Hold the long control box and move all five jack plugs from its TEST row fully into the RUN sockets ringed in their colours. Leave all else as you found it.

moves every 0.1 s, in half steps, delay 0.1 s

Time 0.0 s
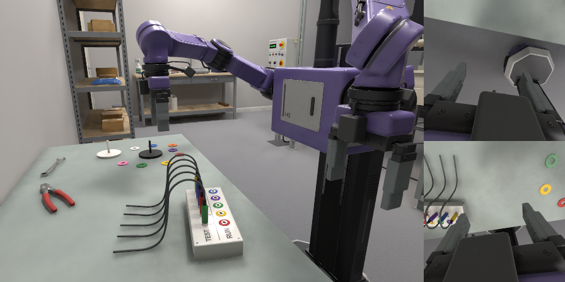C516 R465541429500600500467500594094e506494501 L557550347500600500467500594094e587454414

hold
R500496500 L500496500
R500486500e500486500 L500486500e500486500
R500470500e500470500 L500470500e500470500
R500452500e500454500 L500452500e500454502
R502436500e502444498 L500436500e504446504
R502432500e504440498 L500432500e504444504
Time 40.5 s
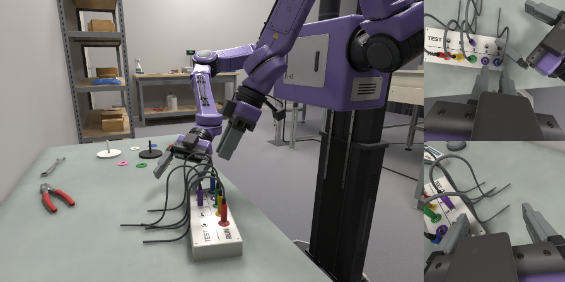C516 R476571400460547421409489540094e495503516 L506551393457590495489500599022e571429403

R500546494e508540494 L495512420
R502542500e508540498 L470532441
R500540504 L444552460
L425568473
L421574479
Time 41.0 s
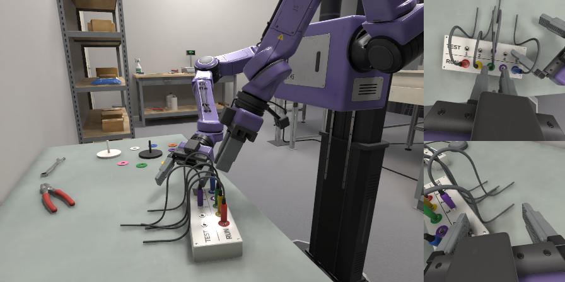C516 R477572399461544419409493540094e496509517 L500556384458590496489500599022e565435394

L429570485
L442562490
L456546492
L472530495
hold
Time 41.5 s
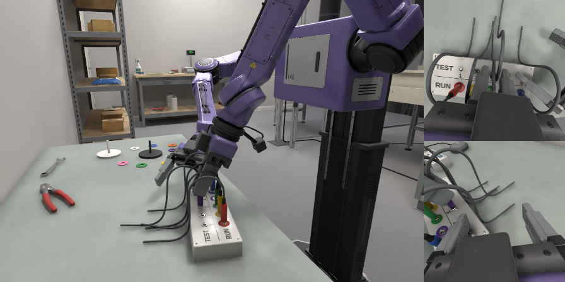C516 R477573399461544419409494540094e496509518 L490567382458591495489500599022e555446392

hold
hold
hold
L494504498500500500478
hold
hold
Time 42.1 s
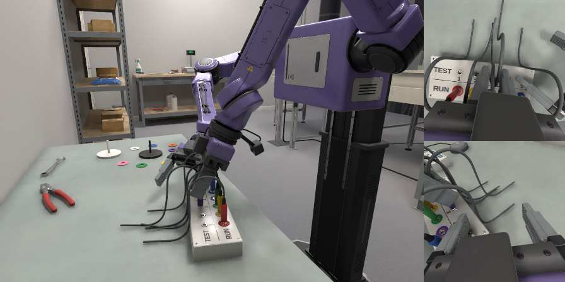C516 R477573399461544419409494540094e496510518 L490568382457590495489500599012e555446392

hold
L496502496
L496496496
L496488496
L496476496
L496460496
L496446496
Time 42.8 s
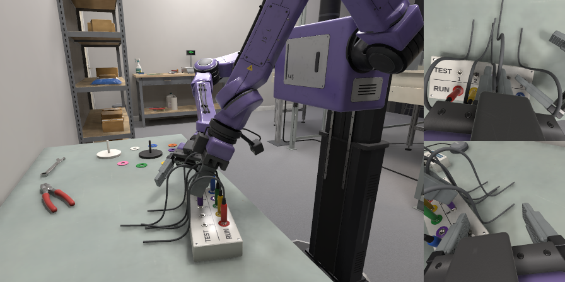C516 R477573399461544419409494540094e496509518 L490566382458591496489500599012e555445394

L496448498
L498466498
hold
hold
hold
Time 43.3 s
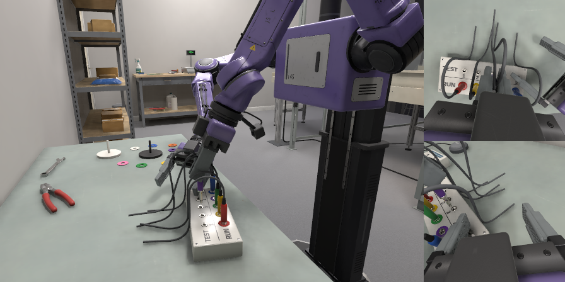C516 R477573399461544419409494540094e496509517 L490558382457590495489500599012e558440399

L496504496
hold
hold
hold
hold
